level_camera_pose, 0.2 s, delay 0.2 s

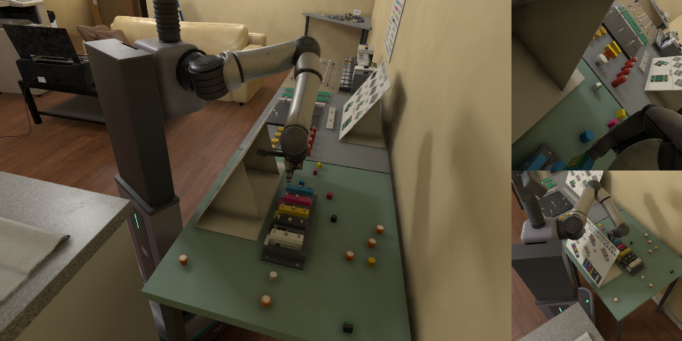R 118 541 779, 0 100 0, 29 0 96, 6, tips 15 26 104, 13 51 105, 5 38 53, -8 36 46. Base. Camera 1465, 1 56 83, 100 -2 0
R530635445500600500529500596006t500500500i500500500m500500500r500500500 B500500500

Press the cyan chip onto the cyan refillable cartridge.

R530636444501600501518499598000t499515495i503485494
